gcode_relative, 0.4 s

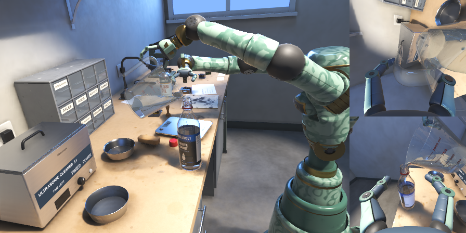R 516 155 277, -17 98 -12, 98 18 0, 52, tips 0 -32 96, 0 31 97. L 589 291 363, 82 22 -53, -51 -14 -85, 40, tips 0 29 95, 0 -21 96. Camera 312 976 519, 26 -88 -41, -96 -25 -7

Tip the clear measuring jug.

T1 G91 G1 X0.0 Y0.0 Z0.0 A0.0 B0.0 C0.0 S52.2
T2 G91 G1 X0.0 Y0.0 Z0.0 A0.0 B0.0 C0.0 S24.6
